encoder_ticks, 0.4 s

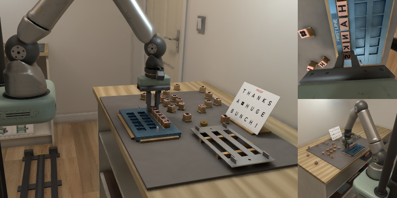R joints 10 33 -16 112 15 37 55, 477 -185 41, 0 0 -100, -100 0 0, 19. Torso joints 522. Base. Camera 140 -1156 411, 30 90 -31, 95 -30 3
2160,2424,1863,3324,2216,2469,2671,19,522,0,0,2048

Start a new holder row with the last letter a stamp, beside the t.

2159,2421,1862,3324,2214,2472,2673,31,522,0,0,2048
